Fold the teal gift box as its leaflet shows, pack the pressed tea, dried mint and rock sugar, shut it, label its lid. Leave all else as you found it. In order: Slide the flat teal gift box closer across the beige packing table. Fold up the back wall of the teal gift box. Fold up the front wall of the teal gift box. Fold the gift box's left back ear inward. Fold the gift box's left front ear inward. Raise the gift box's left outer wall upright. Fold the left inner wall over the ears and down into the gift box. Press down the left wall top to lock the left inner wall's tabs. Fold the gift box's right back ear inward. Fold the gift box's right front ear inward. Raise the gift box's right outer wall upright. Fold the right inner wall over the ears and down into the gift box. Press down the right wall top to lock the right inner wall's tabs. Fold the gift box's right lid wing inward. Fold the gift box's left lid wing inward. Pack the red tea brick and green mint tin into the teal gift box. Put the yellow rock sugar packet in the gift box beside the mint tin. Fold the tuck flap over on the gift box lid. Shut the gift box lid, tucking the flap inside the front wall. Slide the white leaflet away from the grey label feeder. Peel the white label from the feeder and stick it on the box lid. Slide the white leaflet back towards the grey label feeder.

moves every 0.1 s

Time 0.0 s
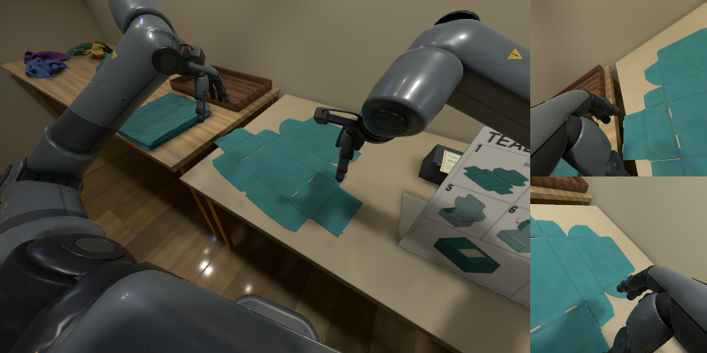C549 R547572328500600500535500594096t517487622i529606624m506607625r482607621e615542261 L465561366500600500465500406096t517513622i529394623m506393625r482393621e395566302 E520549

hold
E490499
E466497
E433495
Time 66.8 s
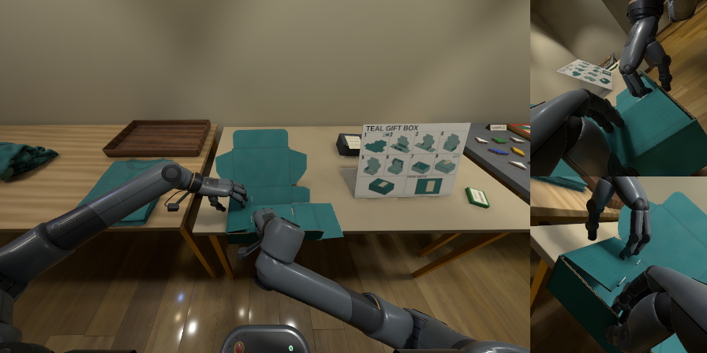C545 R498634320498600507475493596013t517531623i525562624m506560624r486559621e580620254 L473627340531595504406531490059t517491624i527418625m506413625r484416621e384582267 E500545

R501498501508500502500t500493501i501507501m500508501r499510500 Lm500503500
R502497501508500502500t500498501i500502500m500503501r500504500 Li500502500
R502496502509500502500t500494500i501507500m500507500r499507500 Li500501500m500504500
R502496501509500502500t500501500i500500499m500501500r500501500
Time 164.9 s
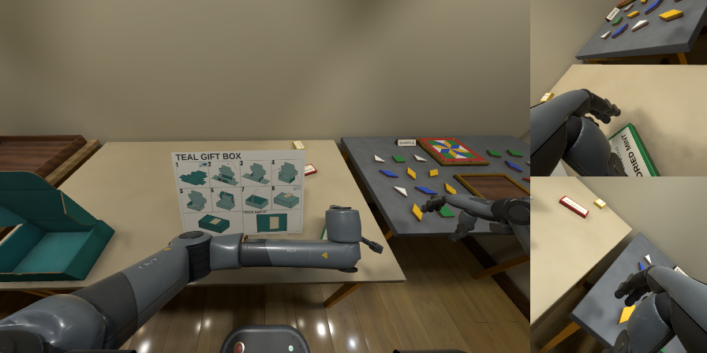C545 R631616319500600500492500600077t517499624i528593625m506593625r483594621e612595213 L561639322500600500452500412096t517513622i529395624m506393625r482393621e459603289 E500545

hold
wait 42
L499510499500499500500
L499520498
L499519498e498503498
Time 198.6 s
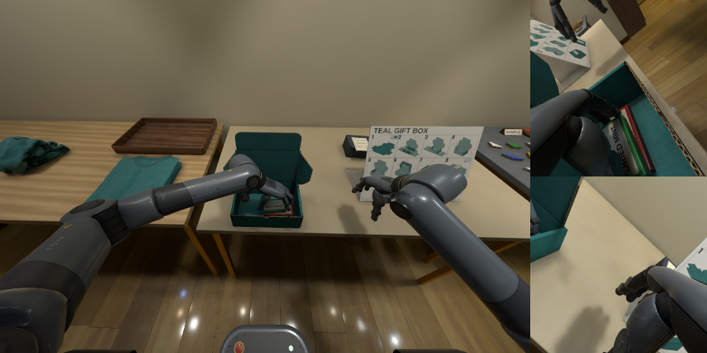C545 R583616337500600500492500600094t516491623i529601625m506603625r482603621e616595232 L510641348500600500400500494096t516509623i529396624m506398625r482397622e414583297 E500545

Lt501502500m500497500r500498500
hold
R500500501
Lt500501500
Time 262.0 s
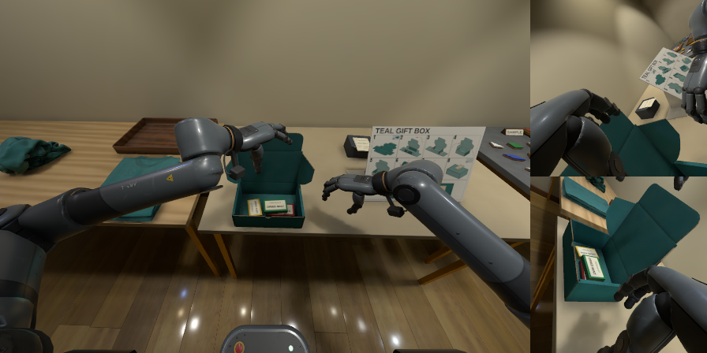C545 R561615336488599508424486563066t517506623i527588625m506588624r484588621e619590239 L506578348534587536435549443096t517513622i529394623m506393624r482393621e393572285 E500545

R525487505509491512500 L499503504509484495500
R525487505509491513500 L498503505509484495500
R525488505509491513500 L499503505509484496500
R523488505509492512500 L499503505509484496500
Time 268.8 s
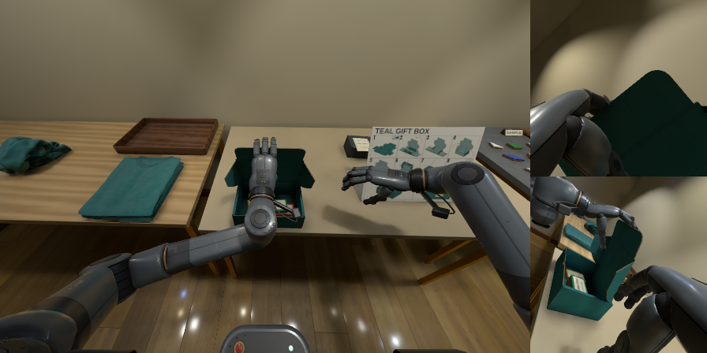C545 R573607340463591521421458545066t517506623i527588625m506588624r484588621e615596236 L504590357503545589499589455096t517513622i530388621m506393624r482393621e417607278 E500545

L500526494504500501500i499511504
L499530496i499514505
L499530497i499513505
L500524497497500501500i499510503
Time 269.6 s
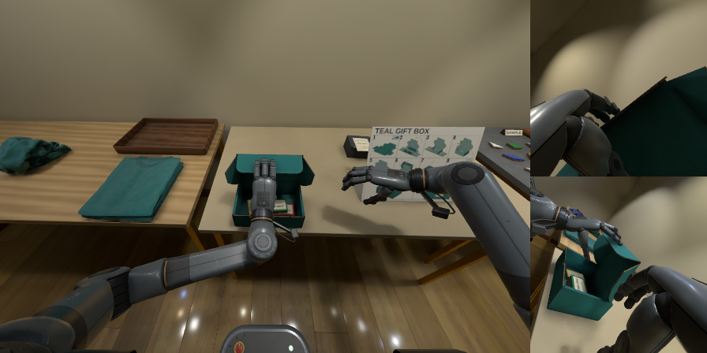C545 R573607340463591521421458545066t517506623i527588625m506588624r484588621e615596236 L504606352503544590499590456096t517513622i529393623m506391624r482393621e416611273 E500545

L499513505i499513503
L499508502i499514503m500503501
L500501501499500501500i499513503
L500491499502500500500i499512503
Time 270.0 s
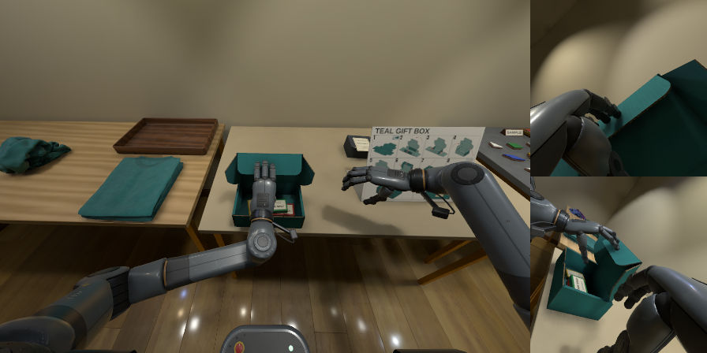C545 R573607340463591521421458545066t517506623i527588625m506588624r484588621e615596236 L504608352503546589498589454096t517513622i528400625m506393625r482393621e416610272 E500545

L500483499505500500500
L499479502504500500500m500499500
L499477503503500500500i500504501
L499476492i500501500e498497503
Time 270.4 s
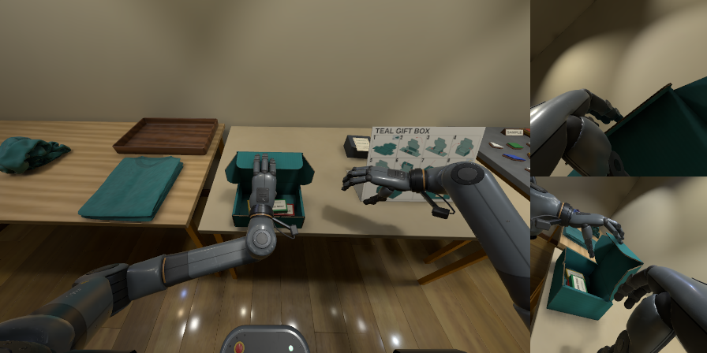C545 R573607339463591521421458545066t517506623i527588625m506588624r484588621e615596235 L504600352503541591499591459096t517513622i528408627m506393625r482393621e415609274 E500545

L497476480500500500500t500492501i500499500m500503499r500503500e493498498
L484481482495506502500t500486502i501493499m500508500r501509500
L470487491491511503500t500484501i501492498m500511499r501511500
L463490497490514503500t500494500i501494498m500512500r501510499
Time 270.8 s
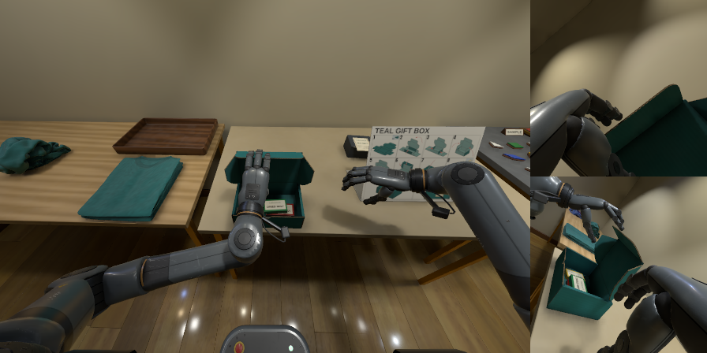C545 R573607340463591521421458545066t517506623i527588625m506588624r484588621e615596235 L497592346509547588493588454083t517500624i528401626m506401625r483401621e404605270 E500545

L462490497489515503500t500495500i500497499m500511500r501511499e442454479
L463490497489515503500t500496500i500499499m500501500r500503500e445444477
L464490497489515503500t500490500i500502499m500499500r500501500
L464490497489515504500t500499500i500500499m500503500r500502500
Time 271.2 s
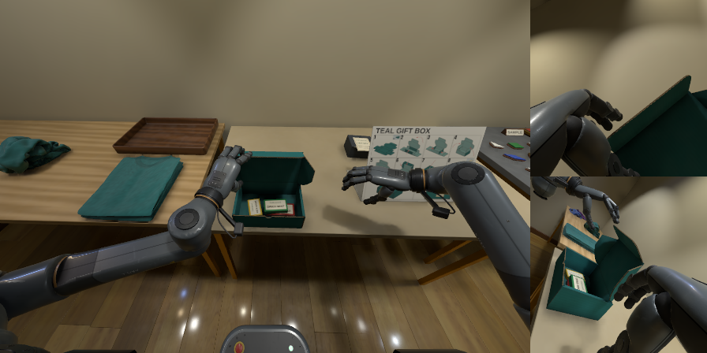C545 R573607339463591521421458545066t517506623i527588625m506588624r484588621e615596235 L482588344526561575477579443070t517493624i528405627m506407624r483409621e381582260 E500545

L465490498490515504500i500503498
L467492502491515503500i500502498
L469494507492516503500
L472497512494517503500t500499500i500495499
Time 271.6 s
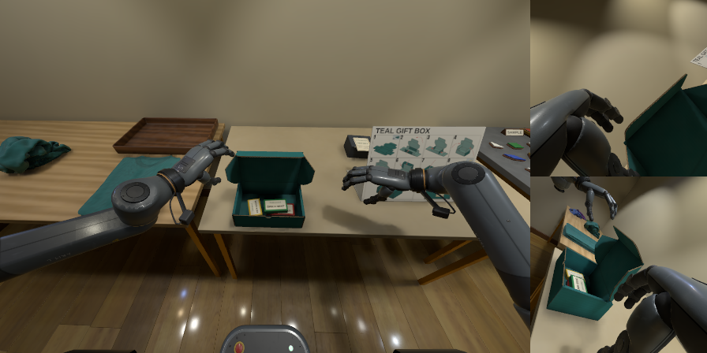C545 R573607340463591521421458545066t517506623i527588625m506588624r484588621e615596236 L469585345538572558460569440067t517494624i528409625m506412625r484411621e373558247 E500545

R498499501500500501500 L473499516495518502500t500494500i500497500m500502500
R490492503502496506500 L474500521497518502500t500501500i500501500m500501500
R482485506505492512500 L478500524499518501500m500499500
R479482508506491515500 L485500524500519499500m500499500e512533525
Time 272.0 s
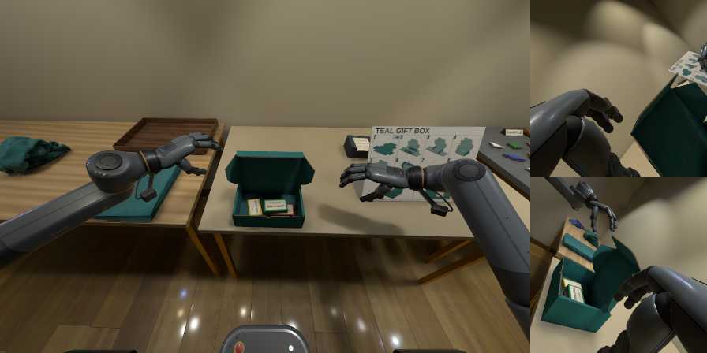C545 R569603341454586522423449539066t517506623i527588625m506588624r484588621e614598239 L458585353549575544443566451067t517493624i528408625m506413625r484411621e375570247 E500545

R478481509505491516500 L492501521500518497500i500503500e514528529
R476481513505491515500 L499500519501518496500e516523532
R476481518505491513500 L505500517502517495500i500503500
R475480526504492512500 L510499516503516493500t500495500i500499500m500501500
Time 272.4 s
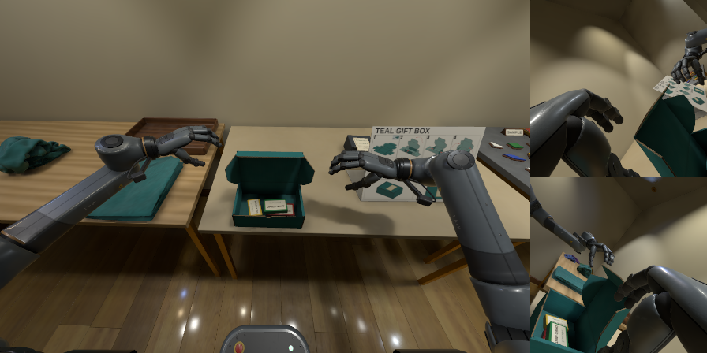C545 R559595346434573521432431524066t517506623i527588625m506588624r484588621e608603249 L458585360563572530436570468067t517495624i527411625m506412625r484411621e381581261 E500545

R474480533504494511500 L514499515503516491500t499500500i500501500m500499500
R473480539504495510500 L517499514503516491500t500501500m500499500
R472482539503495509500 L519501513503515491500m500499500
R470491530503496506500 L524505510503511493500
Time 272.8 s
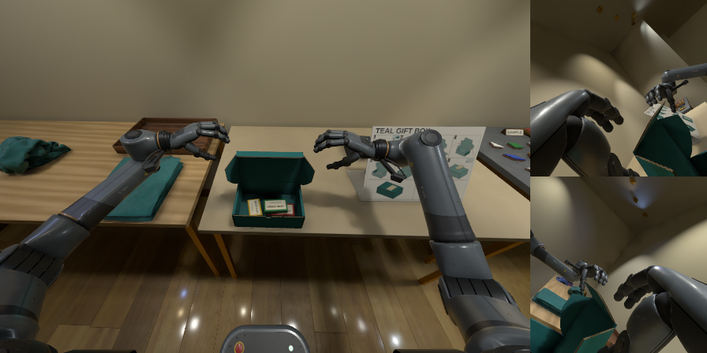C545 R547586362422560517441420514066t517506623i527588625m506588624r484588621e599602269 L465585366578561516441579487066t517494624i527412625m506411625r484411621e392587275 E500545

R469501519502498504500 L527510506502507496500
R480503509 L519507501501504498500
hold
R500499499
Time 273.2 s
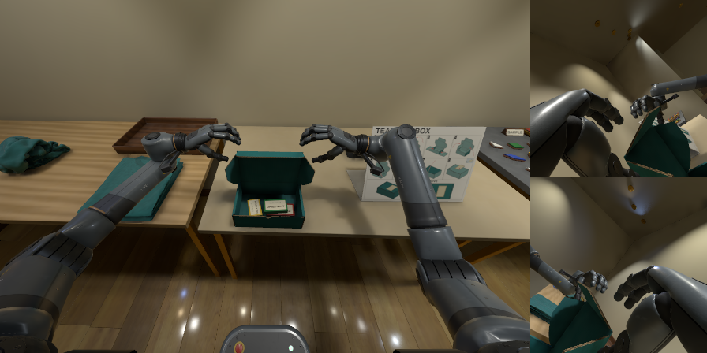C545 R538586367420557517444418512066t517506623i527588625m506588624r484588621e594603274 L473587367581557511443582492067t517494624i527412625m506411625r484411621e398589280 E500545

hold
hold
hold
R501501500 L499500501
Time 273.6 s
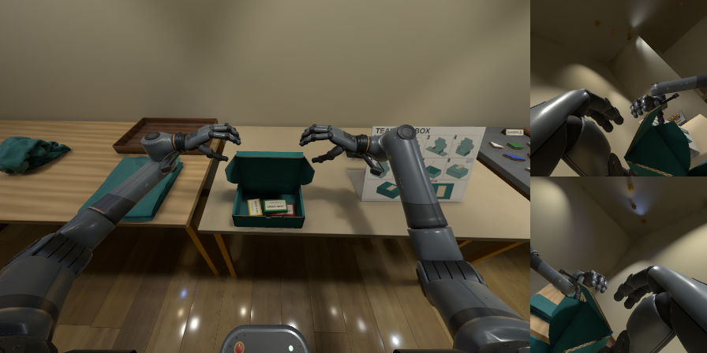C545 R538586367420557517444418512066t517506623i527588625m506588624r484588621e594603274 L473587367581557512443582492067t517494624i527412625m506411625r484411621e398589280 E500545

hold
R501500500
hold
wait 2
R488509493 L511509492
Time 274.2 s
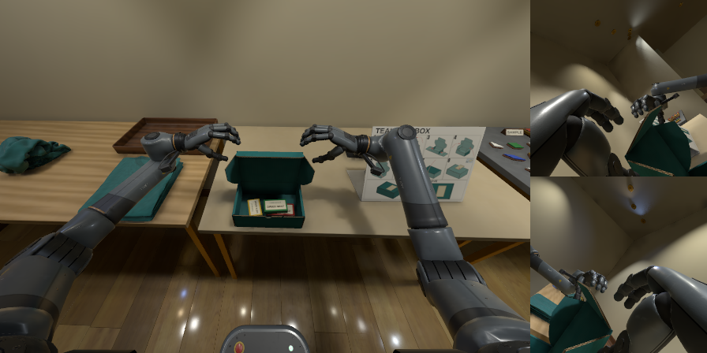C545 R538586367420557517444418512066t517506623i527588625m506588624r484588621e594603274 L472587368581557512443582492067t517494624i527412625m506411625r484411621e398589280 E500545

R477518486 L521519485
R478521481 L520522481
R486518480 L513518480
R492516481 L508516481
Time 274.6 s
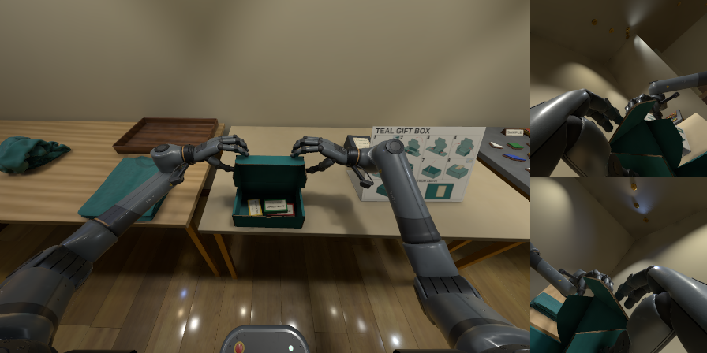C545 R531594360420558517443418512066t517505623i527588625m506588624r484588621e592608267 L480595360581557512443582492067t516495624i527412625m506411625r484411621e398594275 E500545

R495513483 L504514483
R497510484500499501500t500500501e503505484 L502511484t501499500
R498509483 L501509483
R499511480503500500500t501501501i500499500 L500511480503500500500t501498500i500499500r500502500
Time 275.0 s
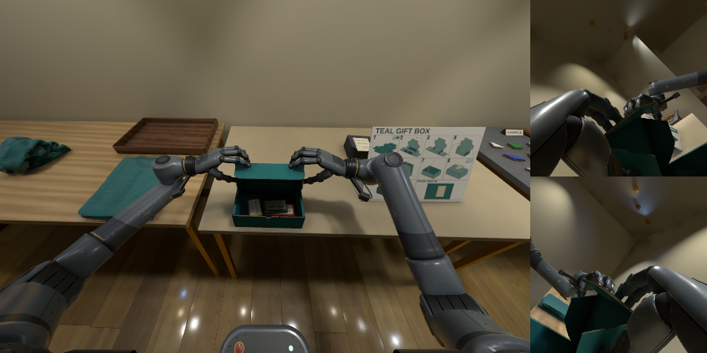C545 R529599353420557517444418512068t516504624i527589625m506589624r484588621e593611260 L480600353581557512443582492068t516496623i527411625m506411625r484411621e396597269 E500545

R499514477506500500500t501502500 L500514477506500500500t501493500i500502500m500502500r500505500
R499517476507500500500t501503500i500497500m500498500r500495500 L500517476507500500500t501493500m500503500
R499519477506500499500t501504500 L500520477506500501500t500495500m500502500r500502500
R500518480503500496500t500501500i500500501m500499500r500499500 L499520479503500504500t500501500i500499500m500501500r500498500
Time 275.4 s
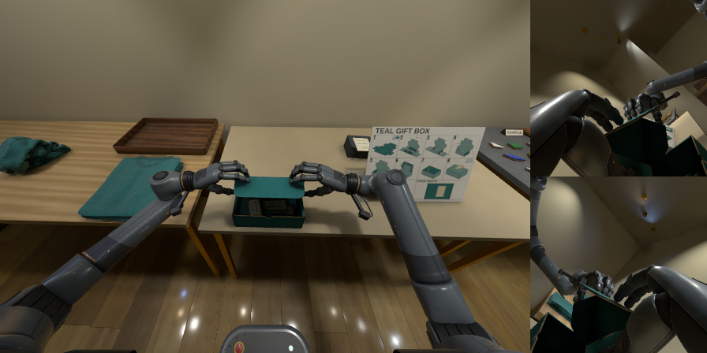C545 R529605345420556522444418505066t516505624i527587625m506589624r484586621e592615249 L480606345581556517443582499063t517492623i527413625m506411625r484416621e394601259 E500545

R502517482500500493500t500498500i500503500m500501500r500504500 L497518482500500508500t500504500i500498500m500499500r500496500
R506515485498501489500t500497500i500504500m500502500r499506500 L493516485498499511500t500505500i500497500m500499500r500496500e487491488
R510514487497501488500t500497500 L489515488497499512500t500504500i500496500m500498500r500496500
R509517487496501489500t500499500 L490517488497499511500t500503500i500498500
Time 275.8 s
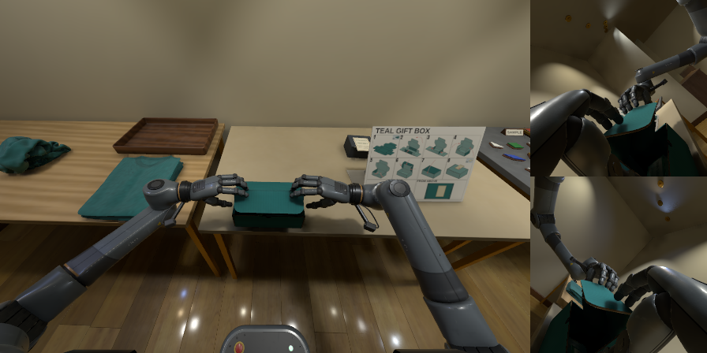C545 R531613337429567523433426506071t516503624i527590625m506592624r484590621e597614242 L477614337572567518432573498072t516496623i528410625m506406624r484411621e389598253 E500545

R505516490495501492500t501500500r500499500 L494516491496499509500t501500500i500502500m500504500r500501500
R503496502494500494500t501505500i500497500m500497500r500495500 L497496503494499506500t500499500m500506500r500501500
R503475516493500495500t501507500i500496500 L498474516493500505500t500499500
R504466524t500507500i500496500m500497500r500502500 L498464524m500505500
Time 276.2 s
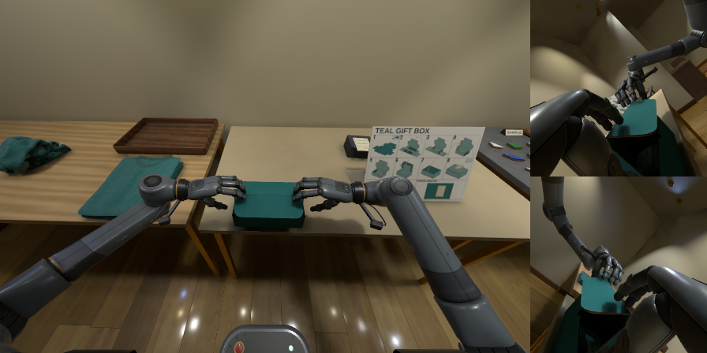C545 R533612337436575517426434512066t517506624i527588625m506591624r484586621e601610245 L475612337564575513425566492070t516496623i527411625m506409624r484411621e385591256 E500545

R505467523498500499500t500497500i500502500m500499500e508486529 L497466523498500501500
R504470517498500498500 L497469517498500502500t500501500m500501500r500498500
R502474510496501496500r500501500 L499473510496500503500m500499500
R501485505 L500484505497499502500i500499500m500498500r500499500
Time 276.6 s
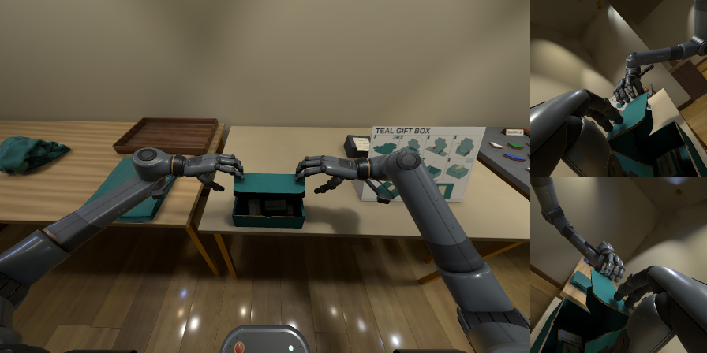C545 R535600343438578514424437515068t517505624i527589625m506590624r484590621e604604255 L474601344562578510423563490069t516496623i527412625m506412624r484410621e384584265 E500545

L500495502499499501500
R500499500
Lt501500500
hold
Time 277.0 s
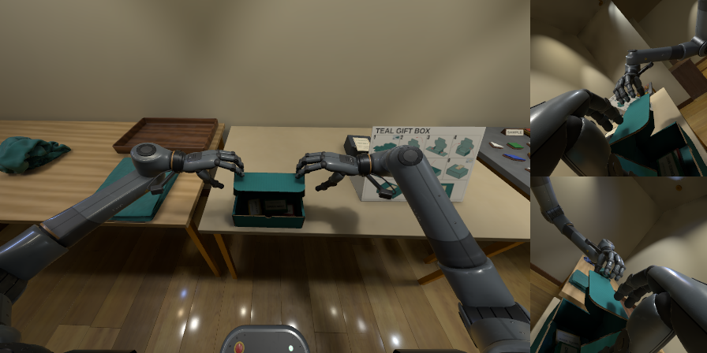C545 R535597344440579513423438516069t517504624i527589625m506590624r484590621e605604256 L474598345561579509422561488070t517497623i527411625m506410624r484410621e384582265 E500545

hold
R499500500 L500500499
L501500499
R499500499
hold
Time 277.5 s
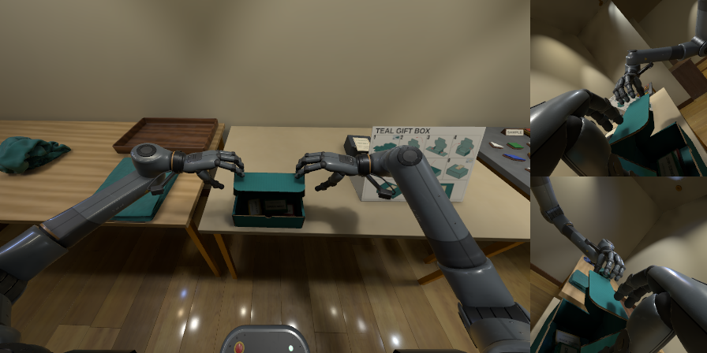C545 R535598344440579513423438516069t517504624i527589625m506590624r484590621e605604256 L474598345561579509422562488070t517497623i527411625m506410624r484410621e384583265 E500545

hold
hold
R487481503499505499500 L506507518499500503500t500494500i500504499m500506500r501506500
R473463505499510498500 L512515537497500505500t500488500i499509499m500511500r501511500
